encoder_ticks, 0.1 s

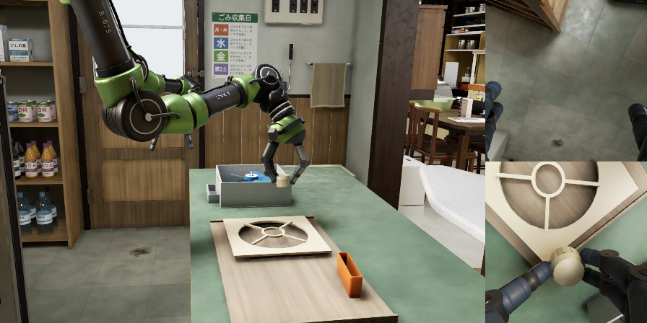R joints -18 12 92 -37 -89 -120, 557 -138 128, -5 -4 -100, -67 74 0, 27, tips 0 -22 144, 12 22 146, -12 22 146. L joints 41 32 52 -27 -114 -45, 442 594 68, 0 0 -100, -100 0 0, 126, tips 0 75 145, 12 -74 147, -12 -74 147. Torso joints 719. Base. Camera 65 -1089 427, 36 90 -24, 93 -37 2
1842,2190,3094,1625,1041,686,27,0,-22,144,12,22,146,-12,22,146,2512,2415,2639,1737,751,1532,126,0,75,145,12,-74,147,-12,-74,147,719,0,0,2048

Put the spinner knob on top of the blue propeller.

1772,2219,3059,1702,1114,537,12,0,-12,141,12,14,144,-12,14,144,2512,2415,2640,1737,750,1532,126,0,75,145,12,-74,147,-12,-74,147,719,0,0,2048
